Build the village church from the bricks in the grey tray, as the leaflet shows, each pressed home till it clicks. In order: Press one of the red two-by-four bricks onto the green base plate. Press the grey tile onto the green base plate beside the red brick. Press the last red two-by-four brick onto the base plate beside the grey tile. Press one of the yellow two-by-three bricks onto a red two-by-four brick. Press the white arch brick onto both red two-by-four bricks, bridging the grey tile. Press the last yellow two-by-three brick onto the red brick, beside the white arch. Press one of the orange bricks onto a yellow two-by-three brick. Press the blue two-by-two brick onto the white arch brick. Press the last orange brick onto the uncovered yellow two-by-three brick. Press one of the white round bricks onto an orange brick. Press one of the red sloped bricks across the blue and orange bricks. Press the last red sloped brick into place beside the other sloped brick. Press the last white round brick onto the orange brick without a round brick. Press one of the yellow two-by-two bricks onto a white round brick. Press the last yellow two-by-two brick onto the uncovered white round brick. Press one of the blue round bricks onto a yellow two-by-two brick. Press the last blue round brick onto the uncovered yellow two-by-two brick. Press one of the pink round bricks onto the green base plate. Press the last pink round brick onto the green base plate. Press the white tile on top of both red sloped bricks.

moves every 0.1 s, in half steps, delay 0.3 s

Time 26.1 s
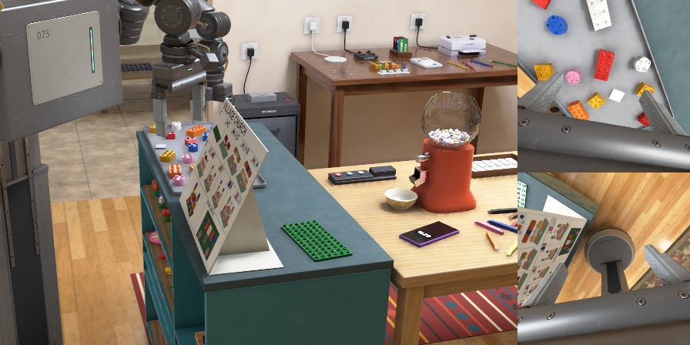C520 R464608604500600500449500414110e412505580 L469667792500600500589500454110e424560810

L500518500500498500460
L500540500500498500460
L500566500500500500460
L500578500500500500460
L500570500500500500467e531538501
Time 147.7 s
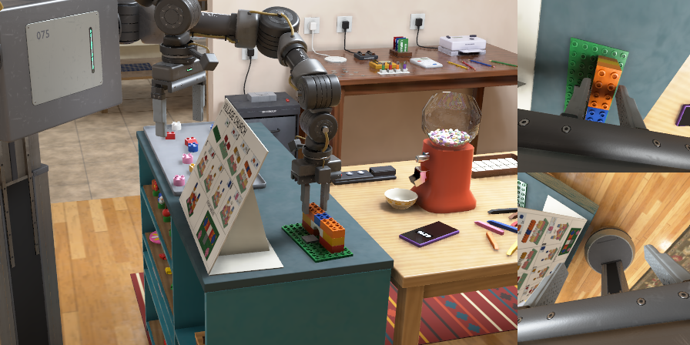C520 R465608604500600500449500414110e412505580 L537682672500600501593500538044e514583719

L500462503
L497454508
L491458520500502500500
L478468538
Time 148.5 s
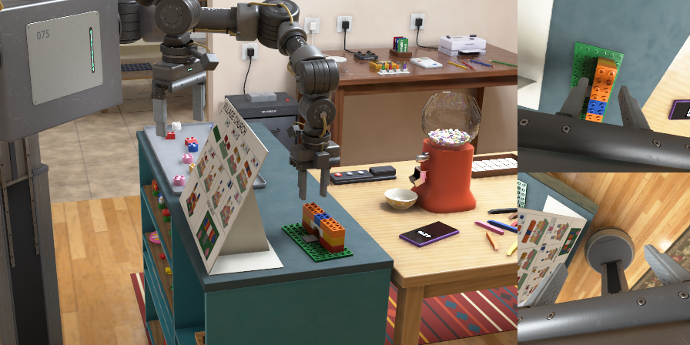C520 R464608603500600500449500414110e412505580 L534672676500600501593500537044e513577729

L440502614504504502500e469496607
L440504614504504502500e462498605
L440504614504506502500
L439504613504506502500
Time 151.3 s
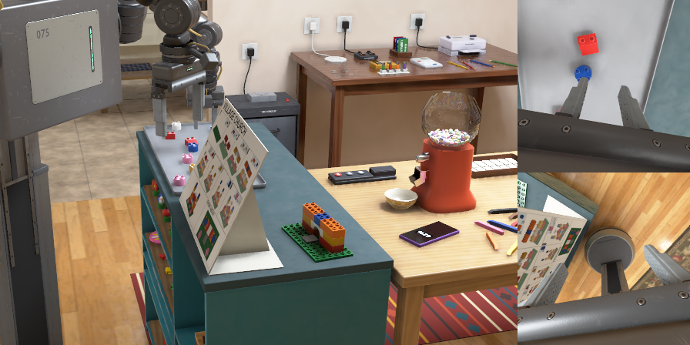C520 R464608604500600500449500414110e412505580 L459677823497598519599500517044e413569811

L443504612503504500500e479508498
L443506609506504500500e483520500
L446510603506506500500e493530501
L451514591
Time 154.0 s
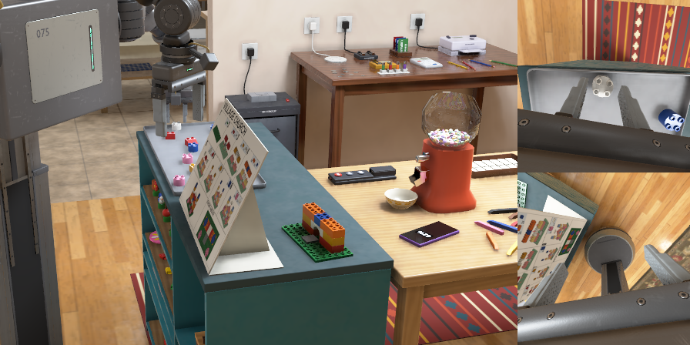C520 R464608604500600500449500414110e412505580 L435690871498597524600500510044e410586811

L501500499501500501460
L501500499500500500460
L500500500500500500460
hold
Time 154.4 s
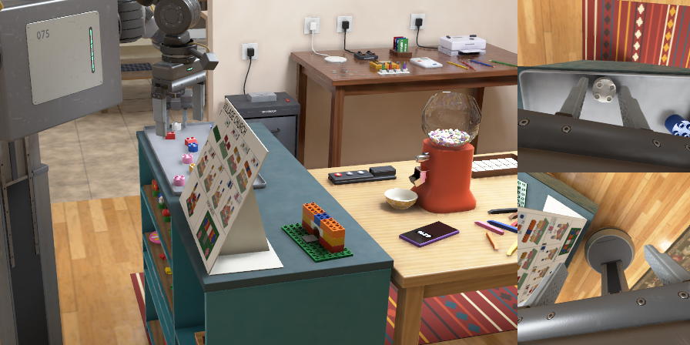C520 R464608604500600500449500414110e412505580 L435693871498597525600500510044e410588810

L500500500500500500469
hold
hold
hold
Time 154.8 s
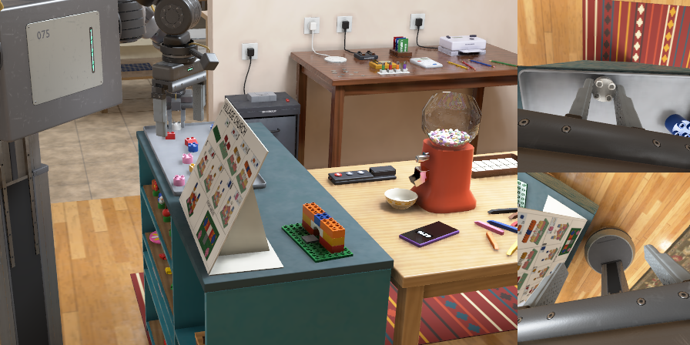C520 R464608604500600500449500414110e412505580 L435693871497597525600500510030e410588810

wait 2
L500480500
L500460497
L503448492
L509452480
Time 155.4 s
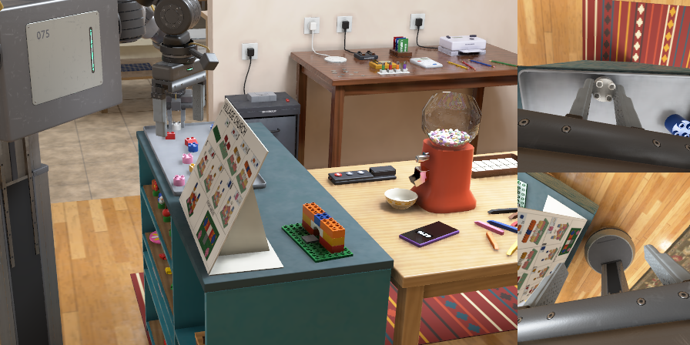C520 R464608604500600500449500414110e412505580 L435692871498597525600500510030e410588810

L521460461500498500500
L531468440500496500500
L548476417500496500500
L557480400500496500500
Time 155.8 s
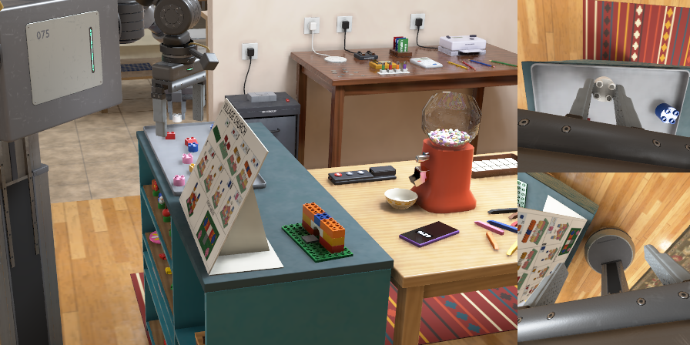C520 R464608604500600500449500414110e412505580 L436683867497597525599500510030e407579811

Re501500501 L563486389500496500500e500488500
L563490386500496500500
L564494384499496499500
L564494384497494500500
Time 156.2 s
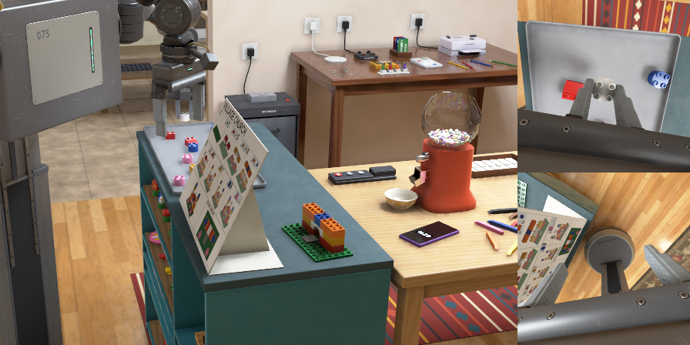C520 R464608604500600500449500414110e412505580 L446679850497597526599500513030e405574811

L563494386e554506507
L564494384499494501500e566512506
L564492384e579510505
L566492386500496500500
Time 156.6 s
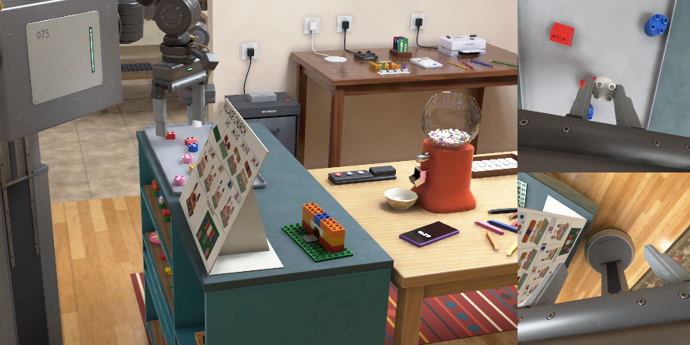C520 R464608604500600500449500414110e412505580 L458678828496597525599500516030e411574811

L566492386500496500500e616492495
L566492386500494500500e631482484
L561494384499494501500e637488476
L561494382499494501500e628510470
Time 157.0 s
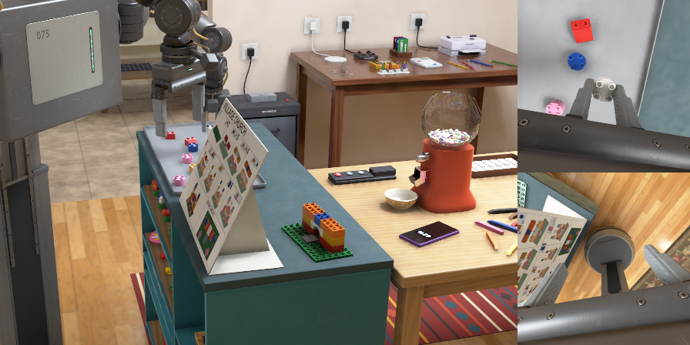C520 R464608604500600500449500414110e412505580 L470676807496597525598499519030e427575811

L563494383e621526463
L564492384500494500500
L563492386
L561492384500494500500
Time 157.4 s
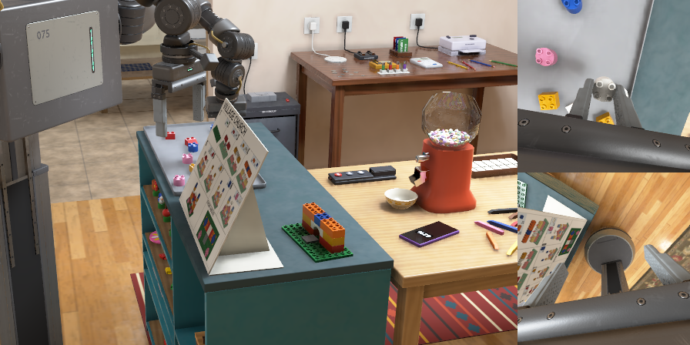C520 R465608604500600500449500414110e412505580 L481675785495597525598500522030e452575806

L560492383500496500500
Re501500501 L560492380500494500500e616506413
L560490383e612494406
L563488383500494500500e608478396
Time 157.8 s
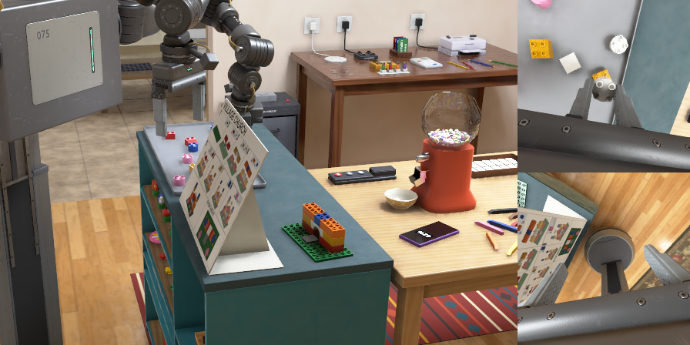C520 R464608604500600500449500414110e412505580 L493674764494597524597500525030e474579794

Re500500500 L559490381e600468387
L559490381500494500500e590464380
L557490383e577466381
L557490383500494500500e566468380
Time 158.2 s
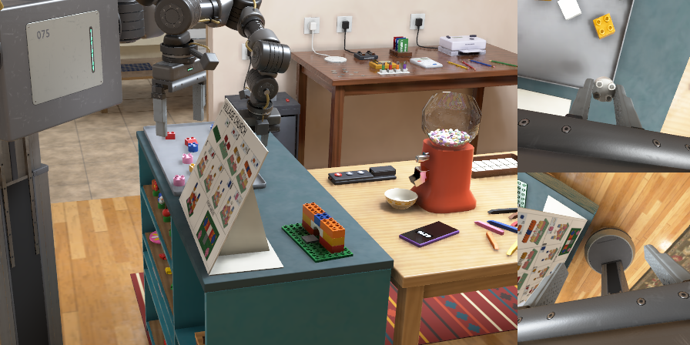C520 R464608604500600500449500414110e412505580 L504672742493597524596500529030e494577775

L556488381e556472376
L556488381499494499500
L554488380
L554490383500496500500e529488382
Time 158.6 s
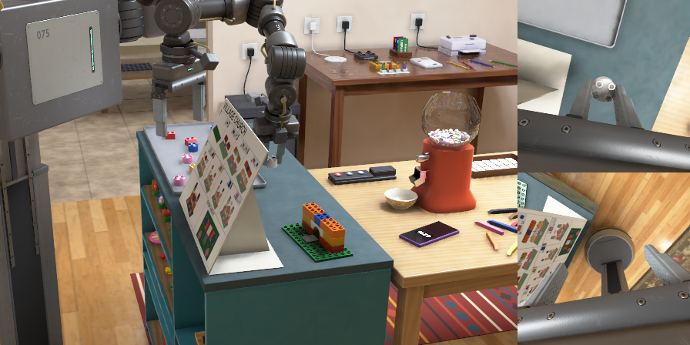C520 R464608604500600500449500414110e412505580 L515670720492597525595500532030e507570752

L553490387500496500500e521480373
L550492393500496500500e513484380
L542496408499496499500
L536498419499496499500
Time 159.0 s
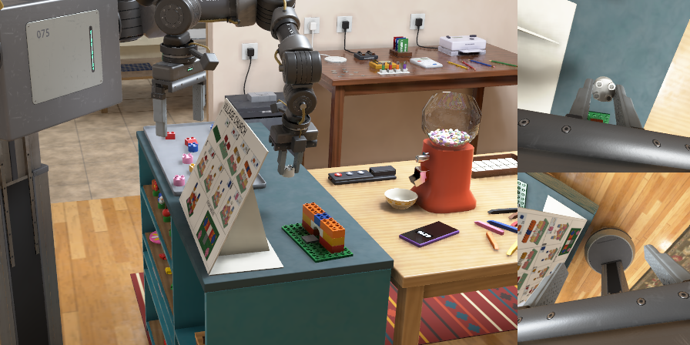C520 R464608604500600500449500414110e412505580 L525668698491597524594500534030e513568729

L530504436
L524508450
L517512462
L512514472500498500500
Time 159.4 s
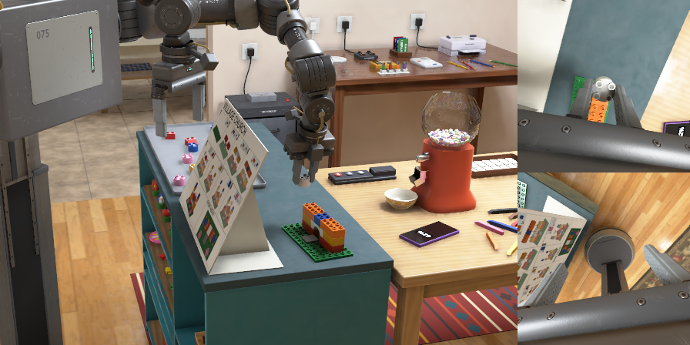C520 R464608604500600500449500414110e412505580 L532668682491597524593500537030e514569711

L508518482
L504522493
L501526499
L501524499
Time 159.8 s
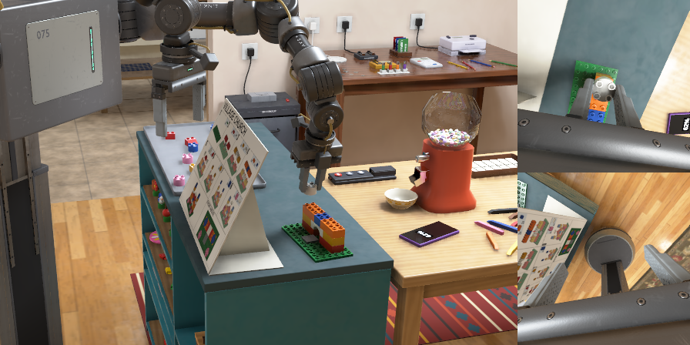C520 R464608604500600500449500414110e412505580 L535670676490597523593500538030e513572704

L500516500
hold
hold
hold
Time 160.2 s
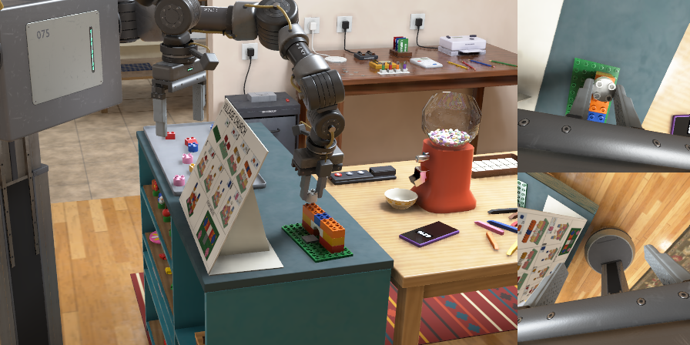C520 R464608604500600500449500414110e412505580 L535675676490597523593500537030e513575703

hold
L500500500
hold
L500500500
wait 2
L501504501
L503508500
L503510500
L501508499
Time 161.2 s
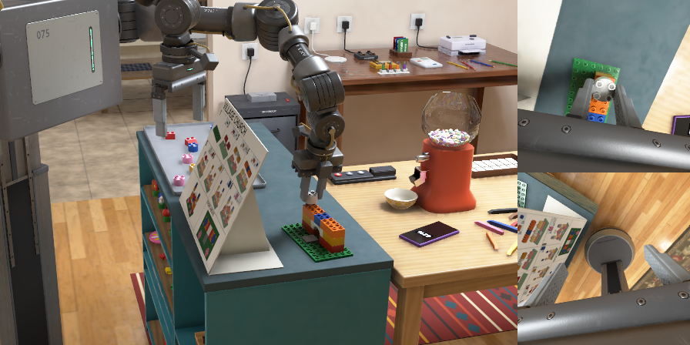C520 R464608604500600500449500414110e412505580 L535675676490597523593500537030e513575703

L501506499
L500506497
L500510497
L500516500
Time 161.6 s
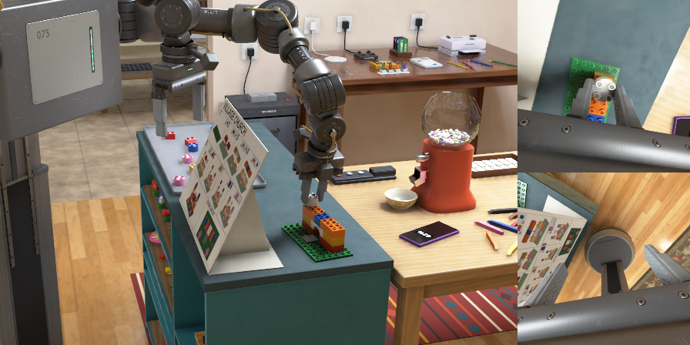C520 R464608604500600500449500414110e412505580 L535676676490597523593500538030e513576702

L500522500
L500524500
L500522500
hold
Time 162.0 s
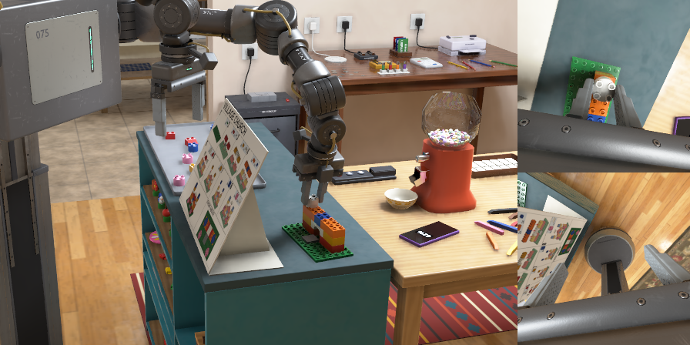C520 R464608604500600500449500414110e412505580 L535678676491597524593500538030e513577701

hold
L500510500
L500502500500502500514
L500500500
hold
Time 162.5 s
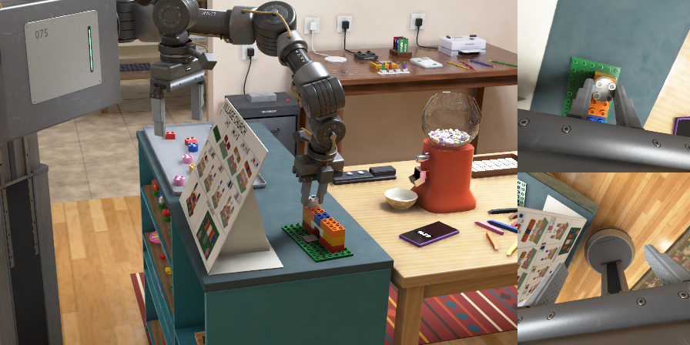C520 R464608604500600500449500414110e412505580 L536678676491597524593500538030e513578701

L499496501
L497492500
L499478501
L500464500e503470509
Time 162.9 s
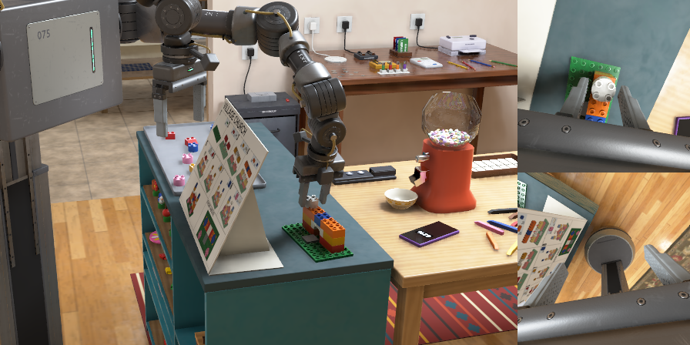C520 R465608604500600500449500414110e412505580 L536678676491597524593500537044e513577701

L497456508497500500503e501458521
Re501500499 L491458520e502462534
L480466543
L473478564499502499500
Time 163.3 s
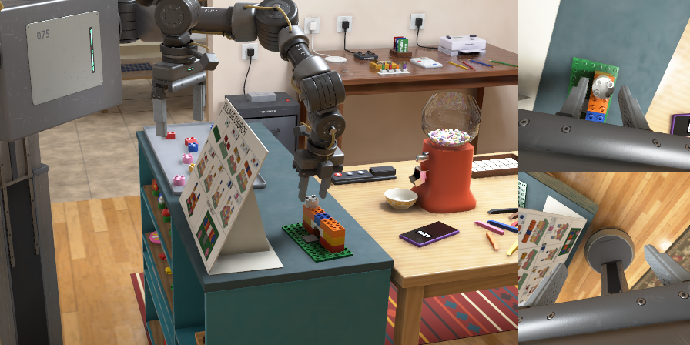C520 R465608604500600500449500414110e411506580 L535672676491597524593500537044e513573703

L461494589497504500500
L455500603496506498500
L450504613496504498500
L447506616496504498500e478496628
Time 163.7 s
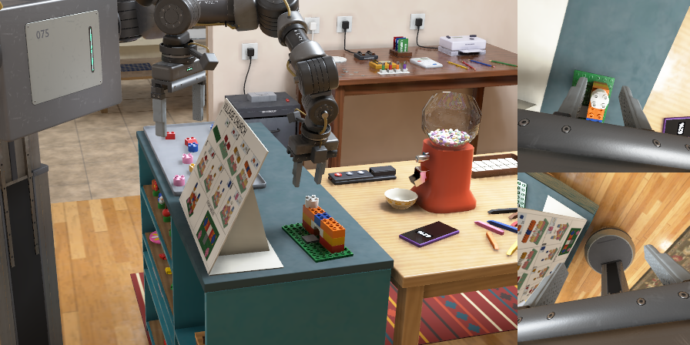C520 R464608603500600500449500414110e412505580 L531668687492597522593500535047e514568718

L446510617497506500500e471498624
L444510616497506500500
L444512616494506500500
L443510614494504500500
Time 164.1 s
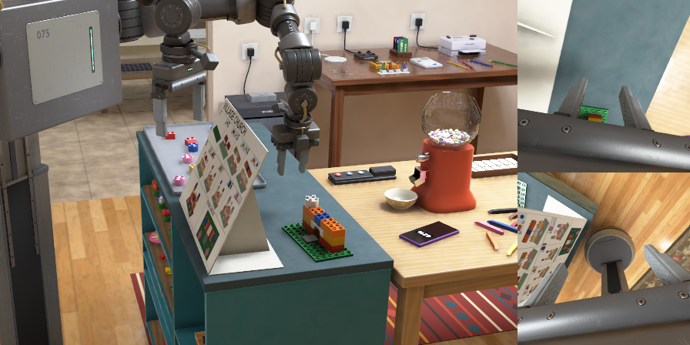C520 R464608604500600500449500414110e412505580 L521669708494598520595499533047e510567742

L439510613496504498500
L434510611497506500500
L433510610496506498500
L435508608496506498500
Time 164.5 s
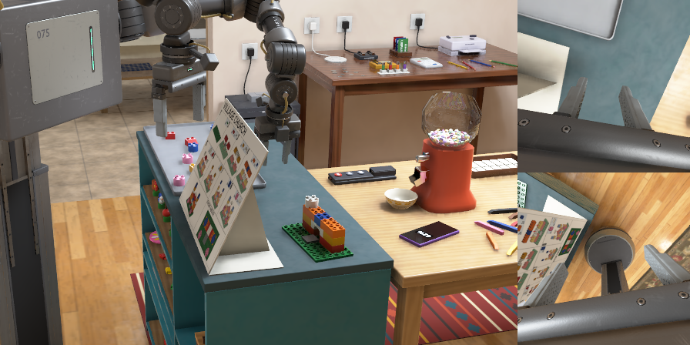C520 R465608604500600500449500414110e412505580 L511671730495598517596500529047e500570766

L433508607496504498500
L430508610497504500500
Re500502500 L429508608497504500500e360530593
L428508607496506498500e362504578
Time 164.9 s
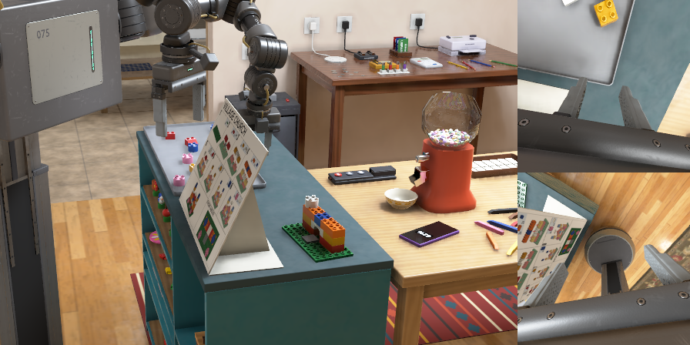C520 R464608604500600500449500414110e412505580 L499673750497599514597500526047e481576789

L427506610497506500500e368474564
L428504607496506498500e373458549
L429504605496504498500
L426504608496504498500
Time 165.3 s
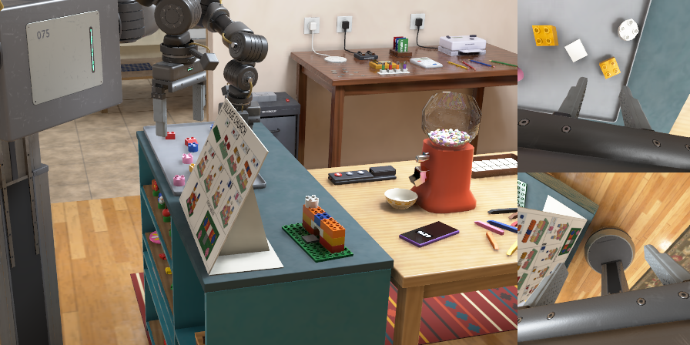C520 R464608604500600500449500414110e412505580 L486674770497599511597500522047e455578805

L426506605496506498500
L425506604496506498500e377482512
L423506602496506498500e388486504
L426506603496504498500e400488498
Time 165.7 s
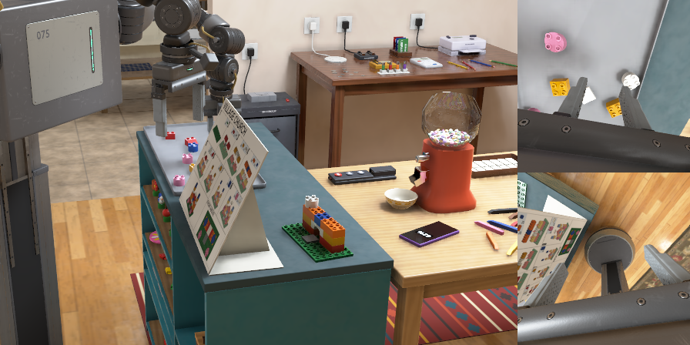C520 R464608604500600500449500414110e412505580 L472675790498600509598500519047e431571811

L425506604496506498500e410488495
L425504604496506498500e421490492
L423506602496506498500e437492491
L425506604497504500500e451494491
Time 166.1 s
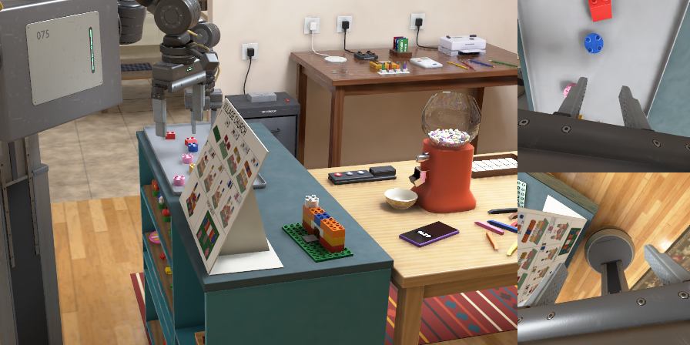C520 R464608604500600500449500414110e412505580 L459676810499600506599500516047e412569811

L428508601497504500500
L429510597497504500500
L440514585496504498500
L450514572497504500500
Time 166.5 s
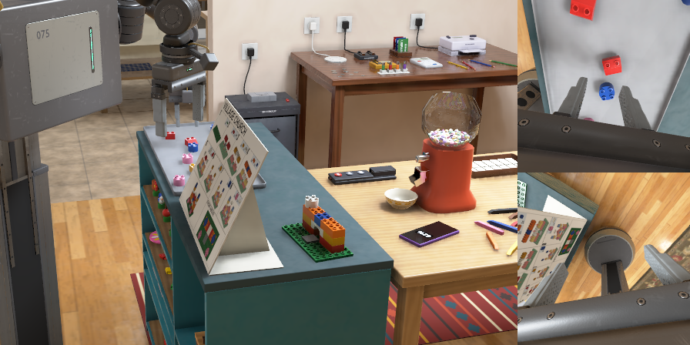C520 R464608604500600500449500414110e412505580 L444678829499600503599500512047e402568810

L462516553
L472518540500502500500e499528501
L481520523e493530501
L488520514
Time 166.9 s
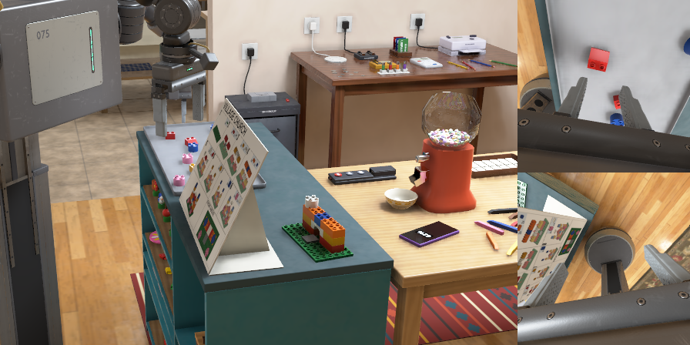C520 R464608604500600500449500414110e412505580 L435680843500600500600500510047e401570810

hold
L500506503
hold
hold
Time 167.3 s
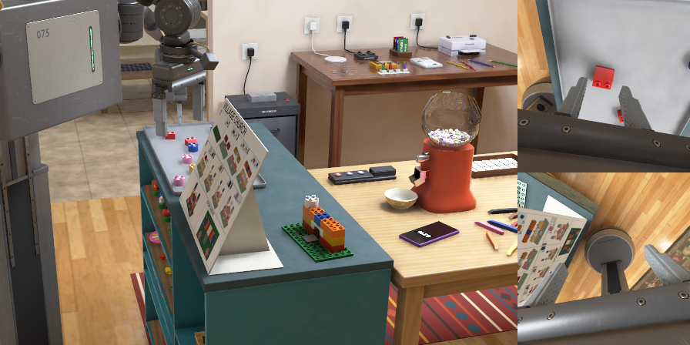C520 R464608604500600500449500414110e412505580 L432684847500600500600500510047e401574810

hold
L499510499
L500522497
L501534499
L501538499
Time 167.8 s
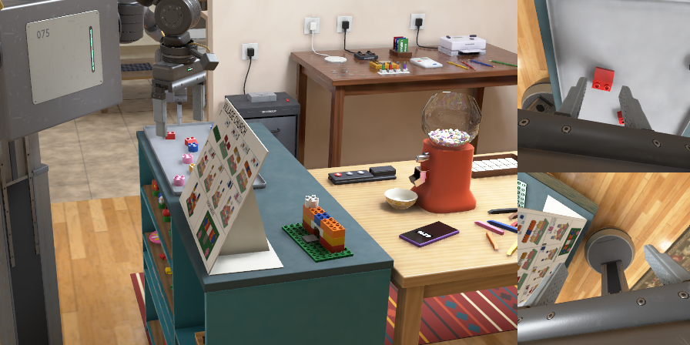C520 R464608604500600500449500414110e412505580 L432684847500600500600500510047e401575810

L500534500
L499526499
L499514501500500500500
L500506500
